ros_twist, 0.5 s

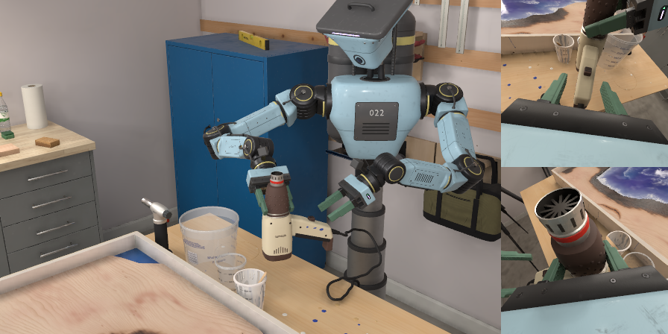R 579 -307 241, 79 29 -54, 35 -94 1, 62. L 525 -171 209, 30 -81 -50, -94 -34 -1, 63. Camera 2045 -242 889, -94 -9 -34, -8 100 -2

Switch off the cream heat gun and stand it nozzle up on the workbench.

right_twist: {linear: {x: 0.000, y: 0.000, z: 0.000}, angular: {x: 0.00, y: 0.00, z: 0.00}}
right_gripper: {position: 0.052}
left_twist: {linear: {x: 0.007, y: -0.047, z: -0.013}, angular: {x: -0.04, y: 0.05, z: -0.01}}
left_gripper: {position: 0.032}
